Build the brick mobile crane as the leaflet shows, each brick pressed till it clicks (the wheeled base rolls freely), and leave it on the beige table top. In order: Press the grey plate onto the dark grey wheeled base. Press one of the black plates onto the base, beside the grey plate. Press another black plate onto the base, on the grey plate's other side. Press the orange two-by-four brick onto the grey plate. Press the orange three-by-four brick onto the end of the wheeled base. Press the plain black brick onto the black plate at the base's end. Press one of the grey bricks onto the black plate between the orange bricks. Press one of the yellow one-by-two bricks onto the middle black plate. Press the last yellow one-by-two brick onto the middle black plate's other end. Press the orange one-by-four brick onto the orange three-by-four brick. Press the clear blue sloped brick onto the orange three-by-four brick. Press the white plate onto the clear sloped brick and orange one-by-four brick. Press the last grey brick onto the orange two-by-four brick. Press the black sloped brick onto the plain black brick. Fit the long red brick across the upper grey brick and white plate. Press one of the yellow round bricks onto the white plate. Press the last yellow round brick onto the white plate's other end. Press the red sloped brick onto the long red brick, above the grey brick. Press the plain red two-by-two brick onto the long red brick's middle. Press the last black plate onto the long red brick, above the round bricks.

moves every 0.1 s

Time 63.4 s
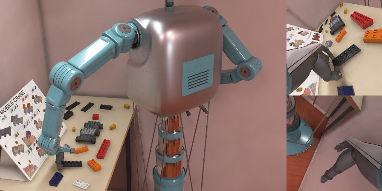C527 R573751684541591495422537551096t515488623i521606624m504606625e621664634 L409746564500600500510500401016t518475607i519433608m507456563e431632539

L500500500e516506489
Le516507490
Le516508491
Le517509491
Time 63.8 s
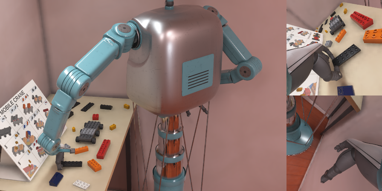C527 R573751684541591495422537551096t515488623i521606624m504606625e621664634 L409746564500600500510500401016t518475607i519433608m507456563e438635535

Le512507494
hold
hold
hold
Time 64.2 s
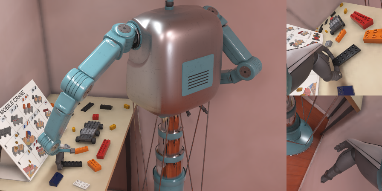C527 R573751684541591495422538551096t515488623i521606624m504606625e621664634 L409746564500600500510500401016t518475607i519433608m507456563e441636533

L502492505500501499500e501494497
L505485511e513495490
L508479522500504499500e522499487
L509477532500507499500e520503490
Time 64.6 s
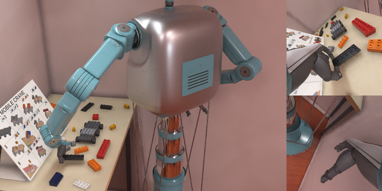C527 R573751684541591495422538551096t515488623i521606624m504606625e621664634 L410741569501600501508501400016t518475607i519433608m507456563e446635530

L510476542500509498500e511502495
L512478548500509498500e500501500
L513483551500509498500e491504506
L514489553500509498500e487509510
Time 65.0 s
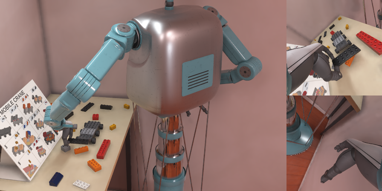C527 R573751684541591495422538551096t515488623i521606624m504606625e621664634 L414732588503600500495500400016t518475607i519433608m507456563e447635530

L514495552500509498500e483514515
L513500548500509498500e475511520
L510505537500506499500e477508519
L506510523
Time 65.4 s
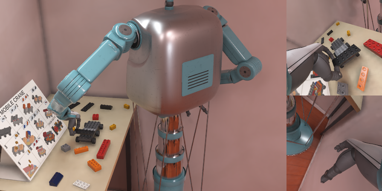C527 R573751684541591495422538551096t515488623i521606624m504606625e621664634 L419732609505600499483500401016t518475607i519433608m507456563e437640537

L503508511
L501504503
hold
L500500500
hold
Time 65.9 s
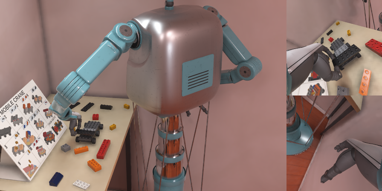C527 R573751684541591495422537551096t515488623i521606624m504606625e621664634 L419734611505600499483500401016t518475607i519433608m507456563e436642539

hold
hold
L500504501500501498500
L499507503499501497500
L499508503499500497500
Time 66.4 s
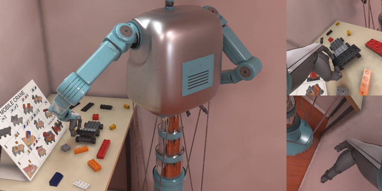C527 R573751684541591495422537551096t515488623i521606624m504606625e621664634 L419735611507600499482500402016t518475607i519433608m507456563e436643540

L499507503499500498500
L500508501
L500507501
L500505500
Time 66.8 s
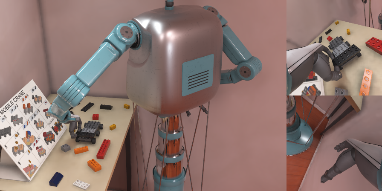C527 R573751684541591495422537551096t515488623i521606624m504606625e621664634 L419738612509600498482500402016t518475607i519433608m507456563e435646542

L500503501
hold
hold
L500501500
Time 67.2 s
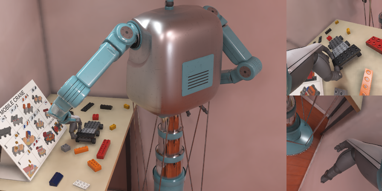C527 R573751684541591495422537551096t515488623i521606624m504606625e621664634 L419739612509600498482500402016t518475607i519433608m507456563e436647542

hold
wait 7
Lt500493497i500507497
Lt499500500i500501500
Lt500501500i500499500
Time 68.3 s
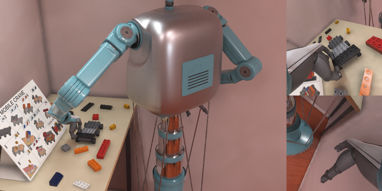C527 R573751684541591495422537551096t515488623i521606624m504606625e621664634 L419739612509600498482500402016t517475607i518433608m507456563e436647542

Lt500502500i501498500
Lt500503500i500497500
Lt500504500i500497500
Lt499505500i498494500m500501505
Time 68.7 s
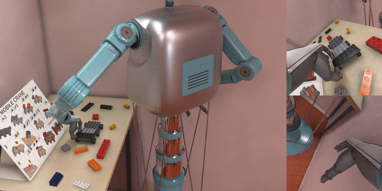C527 R573751684541591495422537551096t515488623i521606624m504606625e621664634 L419739612509600498482500402019t517477607i519431608m507456563e436647542

Lm500501507
Lm500502507
Lt500500499m499500506
Lm499499504
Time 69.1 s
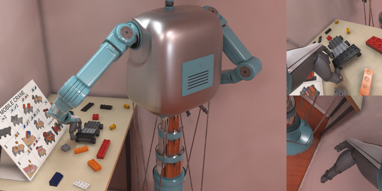C527 R573751684541591495422537551096t515488623i521606624m504606625e621664634 L419739612509600498482500402025t516482607i517426608m507457570e436647542

Lm500499503
Li499500500
Lm500500501
L500498500
L500495500
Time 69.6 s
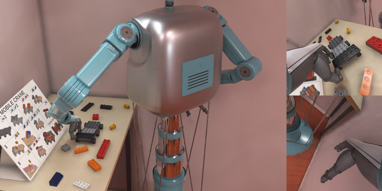C527 R573751684541591495422537551096t515488623i521606624m504606625e621664634 L419739612509600498482500402025t517481606i516425608m506456574e436647542

L500493500
L500492500500500499500
L500493500
hold
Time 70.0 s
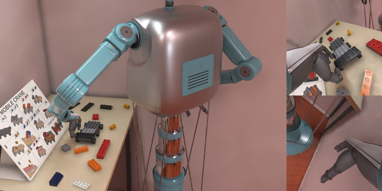C527 R573751684541591495422537551096t515488623i521606624m504606625e621664634 L419736612510599498482500402025t517481606i516425608m506456574e435645542

hold
hold
L504500499500500501500t500495500i501506500
L508500498501500502500t501489500i502511500
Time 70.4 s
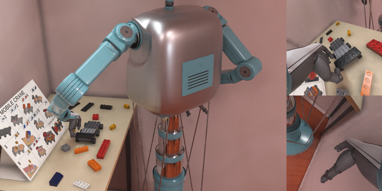C527 R573751684541591495422538551096t515488623i521606624m504606625e621664634 L419736612510600498483500402024t517480606i516426608m506456574e435644541

L509500498501500503500t501489500i502512500
L509500499501500503500i501512500
L509501499501500503500t500494500i500505500
L510501498t500496500i500505500
